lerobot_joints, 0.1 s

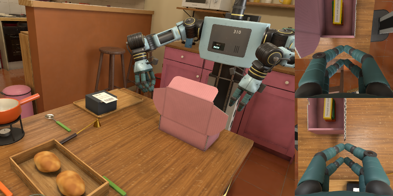R joints 50 45 -43 88 83 -90 35, 528 -205 175, 3 42 -91, 100 -8 0, 0, tips 19 -5 131, 19 8 131, -19 7 130, -19 -7 131. L joints 77 54 -78 106 93 -83 46, 459 168 198, -2 -25 -97, -100 9 0, 0, tips 19 6 131, 19 -6 131, -19 -6 131, -19 7 131. Torso joints 692. Base. Camera 1305 266 521, -79 -47 -39, -55 83 10
{"right_j1.pos": 50.5, "right_j2.pos": 45.1, "right_j3.pos": -42.9, "right_j4.pos": 88.0, "right_j5.pos": 82.6, "right_j6.pos": -89.8, "right_j7.pos": 35.4, "right_grip.pos": 0, "right_thumb_x.pos": 18.7, "right_thumb_y.pos": -4.8, "right_thumb_z.pos": 130.5, "right_index_x.pos": 18.6, "right_index_y.pos": 8.4, "right_index_z.pos": 130.5, "right_middle_x.pos": -18.6, "right_middle_y.pos": 6.7, "right_middle_z.pos": 130.3, "right_ring_x.pos": -18.6, "right_ring_y.pos": -6.5, "right_ring_z.pos": 130.5, "left_j1.pos": 77.4, "left_j2.pos": 54.1, "left_j3.pos": -78.0, "left_j4.pos": 106.5, "left_j5.pos": 93.2, "left_j6.pos": -83.3, "left_j7.pos": 46.0, "left_grip.pos": 0, "left_thumb_x.pos": 18.7, "left_thumb_y.pos": 5.9, "left_thumb_z.pos": 131.4, "left_index_x.pos": 18.6, "left_index_y.pos": -6.2, "left_index_z.pos": 130.9, "left_middle_x.pos": -18.6, "left_middle_y.pos": -6.1, "left_middle_z.pos": 130.7, "left_ring_x.pos": -18.6, "left_ring_y.pos": 6.7, "left_ring_z.pos": 130.9, "t1.pos": 692.4, "forward.pos": 0.0, "left.pos": 0.0, "turn_left.pos": 0.0}

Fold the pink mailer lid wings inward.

{"right_j1.pos": 50.6, "right_j2.pos": 45.0, "right_j3.pos": -43.0, "right_j4.pos": 87.9, "right_j5.pos": 82.6, "right_j6.pos": -89.9, "right_j7.pos": 35.4, "right_grip.pos": 0, "right_thumb_x.pos": 18.7, "right_thumb_y.pos": -2.4, "right_thumb_z.pos": 129.4, "right_index_x.pos": 18.6, "right_index_y.pos": 4.9, "right_index_z.pos": 129.0, "right_middle_x.pos": -18.6, "right_middle_y.pos": 3.2, "right_middle_z.pos": 129.3, "right_ring_x.pos": -18.6, "right_ring_y.pos": -3.3, "right_ring_z.pos": 129.2, "left_j1.pos": 76.4, "left_j2.pos": 51.4, "left_j3.pos": -77.1, "left_j4.pos": 88.2, "left_j5.pos": 99.5, "left_j6.pos": -81.1, "left_j7.pos": 29.4, "left_grip.pos": 0, "left_thumb_x.pos": 18.7, "left_thumb_y.pos": 2.4, "left_thumb_z.pos": 129.3, "left_index_x.pos": 18.6, "left_index_y.pos": -2.3, "left_index_z.pos": 128.7, "left_middle_x.pos": -18.6, "left_middle_y.pos": -3.1, "left_middle_z.pos": 129.3, "left_ring_x.pos": -18.6, "left_ring_y.pos": 2.7, "left_ring_z.pos": 128.8, "t1.pos": 691.5, "forward.pos": 0.1, "left.pos": 0.0, "turn_left.pos": 0.0}
